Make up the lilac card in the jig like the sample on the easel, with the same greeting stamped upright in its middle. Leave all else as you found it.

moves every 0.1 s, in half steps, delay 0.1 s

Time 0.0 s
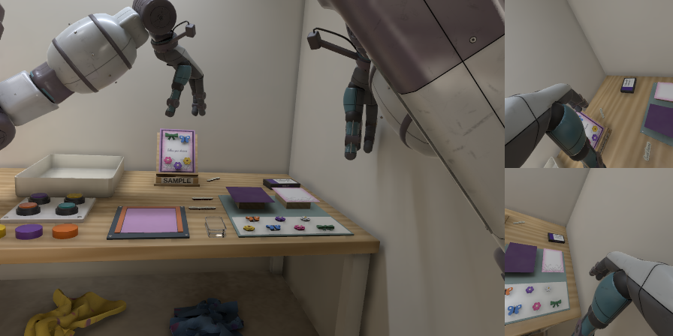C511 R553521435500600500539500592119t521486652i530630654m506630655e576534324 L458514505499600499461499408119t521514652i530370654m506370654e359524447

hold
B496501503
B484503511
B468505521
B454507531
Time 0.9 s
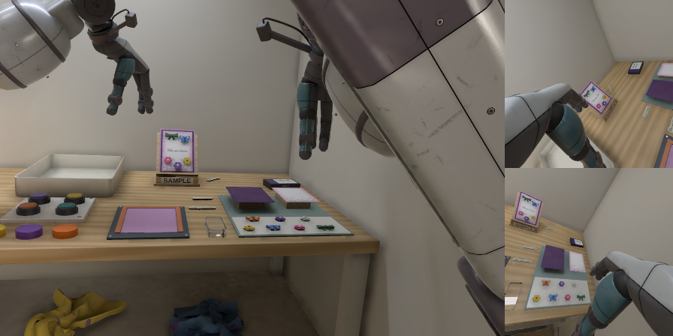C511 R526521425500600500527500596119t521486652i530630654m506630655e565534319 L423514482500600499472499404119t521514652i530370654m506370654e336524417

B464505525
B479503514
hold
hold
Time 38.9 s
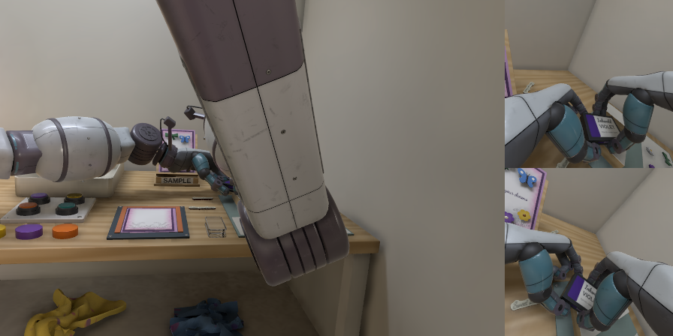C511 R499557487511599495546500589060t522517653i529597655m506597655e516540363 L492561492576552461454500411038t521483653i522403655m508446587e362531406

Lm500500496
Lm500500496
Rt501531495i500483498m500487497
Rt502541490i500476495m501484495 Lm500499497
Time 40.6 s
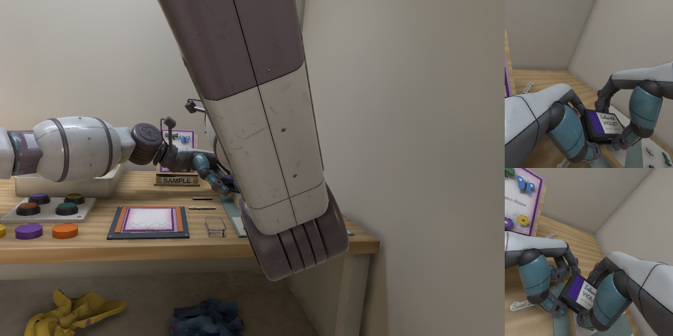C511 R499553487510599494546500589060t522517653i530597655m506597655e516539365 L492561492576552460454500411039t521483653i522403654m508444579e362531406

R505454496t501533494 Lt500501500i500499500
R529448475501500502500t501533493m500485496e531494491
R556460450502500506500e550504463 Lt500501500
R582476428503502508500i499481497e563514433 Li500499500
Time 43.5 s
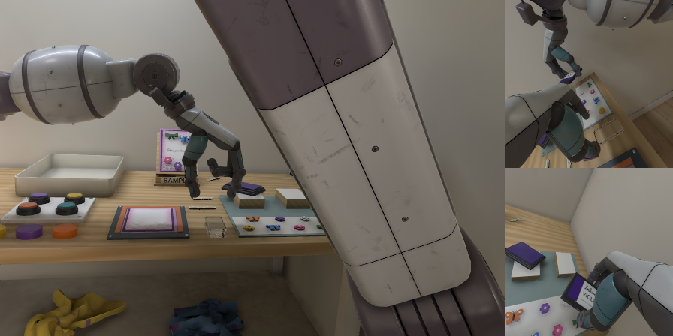C511 R539540451499600500546500589059t521517653i529597655m505597655e543541329 L485550439500600500403500478034t521480653i522405654m508446593e347510420

L509556465500496500500
L509558471
L507554483e501522485
L502544495e500512489
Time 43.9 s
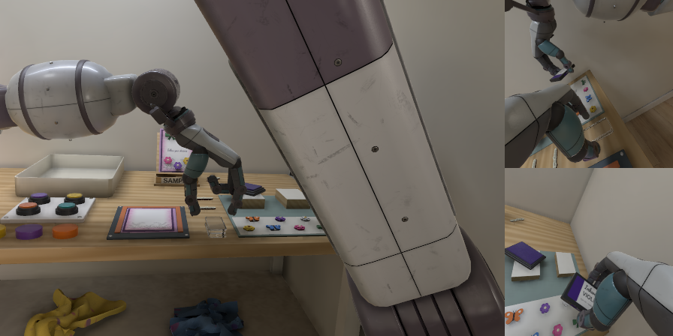C511 R539540451499600500546500589059t521517653i529597655m505597655e543541329 L486560433500600500403500476034t521480653i522405654m508446593e347517415

L501526502e498506494
hold
L499502498
Lt500499500i499501500
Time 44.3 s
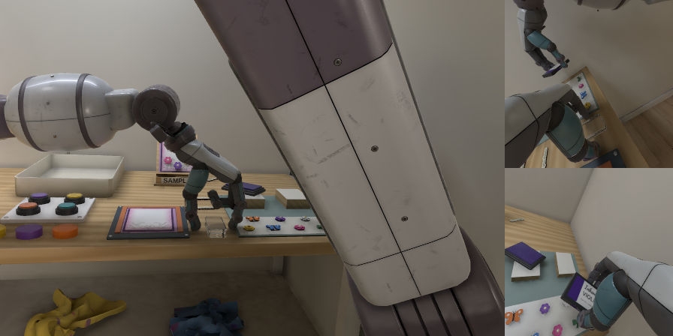C511 R539540452500600500546500589059t521517653i529597655m505597655e543541329 L486565433500600500403500476034t521480653i522405654m508446593e347518414

Lt500495500i500504500
Lt500492500i501508500
Lt500490500i501510500
Lt500489500i501511500
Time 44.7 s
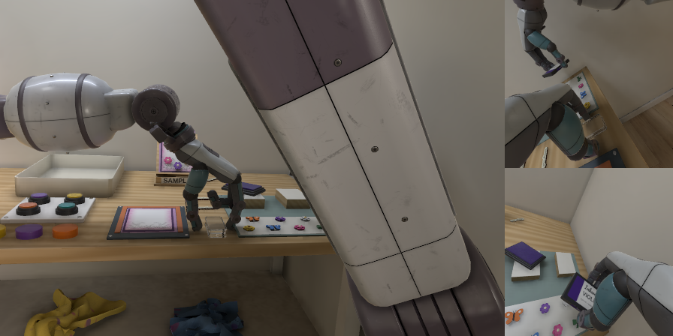C511 R539540451500600500546500589059t521517653i529597655m505597655e543541329 L486565432500600500403500476026t521474653i522410655m508446593e347518414

Lt500490500i501510500
Lt500499500i500502500m500500499
Lt501489497i502511497m500500497
Lt502478493i503522493m500501496
Lt503473491i504526491m500500496
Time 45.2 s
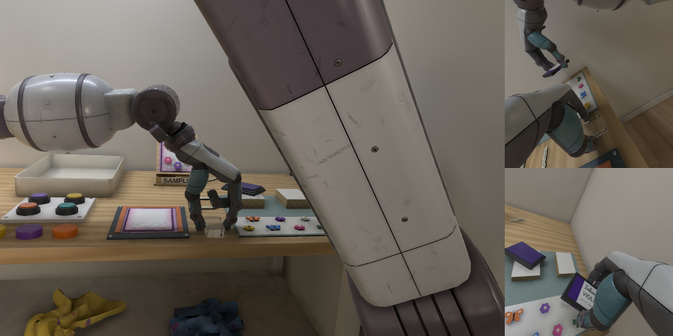C511 R539540451499600500546500589059t521517653i529597655m505597655e543541329 L486565432500600500403500476017t521469653i523417655m508446591e347518414

Lm500500496
Lt503472492i505528491m500500496
Lm500500496
Lm500500496
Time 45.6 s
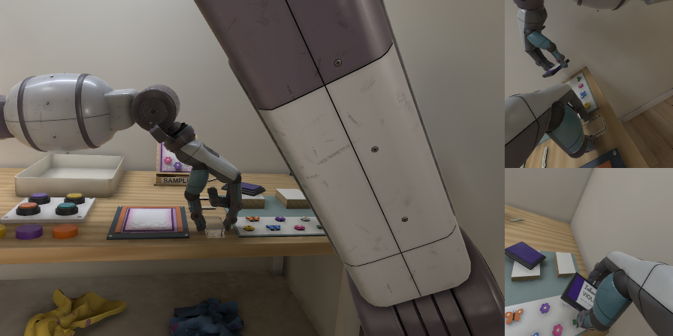C511 R539540451499600500546500589059t521517653i529597655m505597655e543541329 L486565433500600500403500476015t521467653i524418655m509446586e347518414

hold
Lt503472491m500500496
L500486500
L500460500
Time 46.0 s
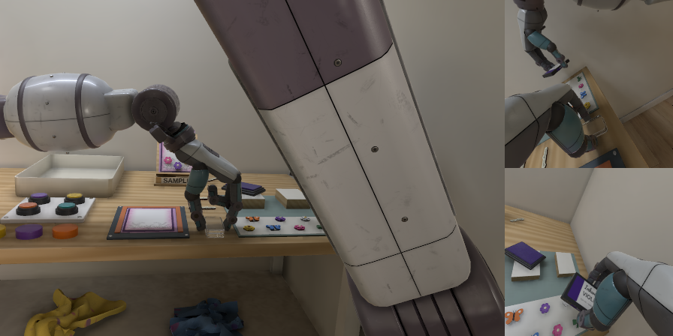C511 R539540451500600500546500589059t521517653i529597655m505597655e543541329 L486565432500600500403500476015t521467653i524418655m509446581e347518414

L495438510500488500500m500499498
L485430529500468500500
L475442547500450500500
L469460560500436500500
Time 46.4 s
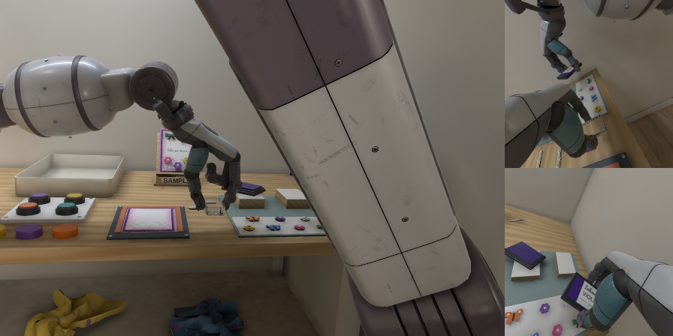C511 R539540451499600500546500589059t521517653i529597655m505597655e543541329 L484552438500600500409501458015t521467653i524417655m509445579e346516416

L464478566500428500500e505514490
L465486568500426500500
Rt501532494m501485496 L466492570501426502500
L465500568501426502500
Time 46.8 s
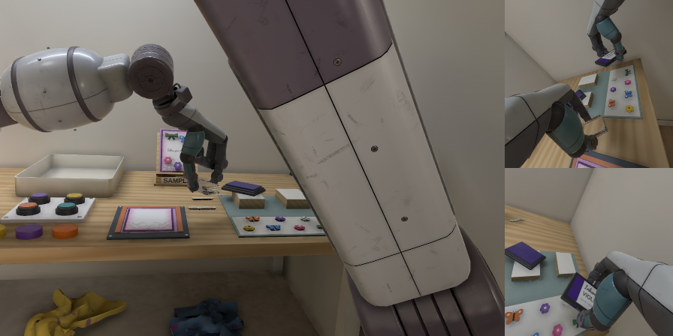C511 R539540452499600500546500589059t521517653i529597655m506597655e543541329 L477548449501600500436500423015t521467653i524417655m509445579e347518414

L463508569501426502500t504472491m500499500e535520491
L464514566501428502500e538518495
L470514558503438501500e539514496
L478510544503452501500e535512498
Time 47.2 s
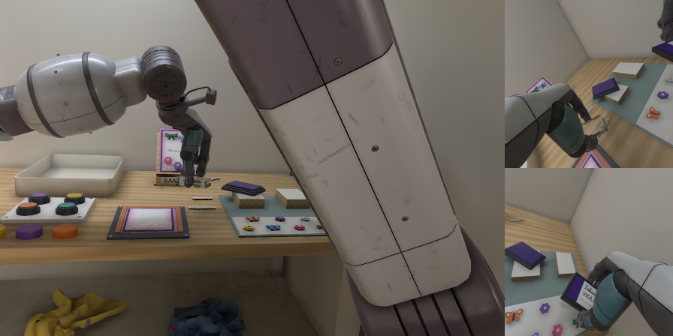C511 R539540451500600500546500589060t521517653i529597655m506597655e543541329 L470549463501600499481499402016t521467653i524417655m509444579e353522412

L485506529503468503500
L494504513501484502500
hold
L498502501501500502500t505472492
